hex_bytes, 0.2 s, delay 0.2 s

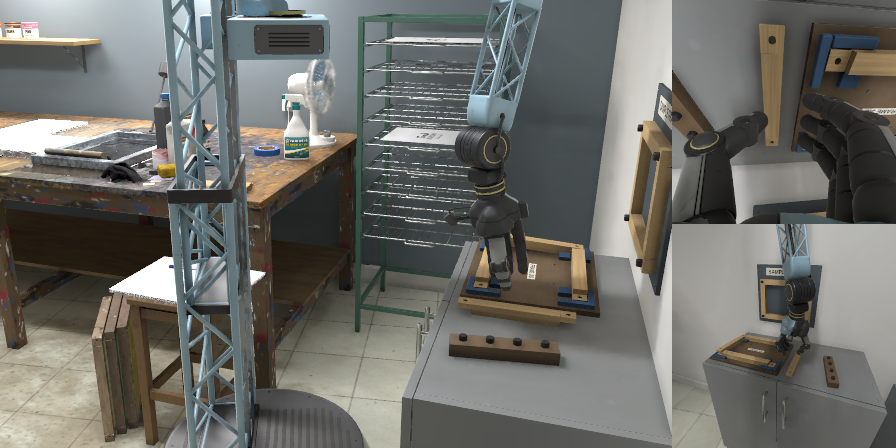R 358 546 1277, 26 97 2, 30 -10 95, 41, tips 0 -33 176, 30 30 178, 0 31 178, -30 30 178. Camera 641, 0 33 95, 100 0 0

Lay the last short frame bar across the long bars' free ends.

8027F47FC800800800BB1800800800800800800800800800800800800
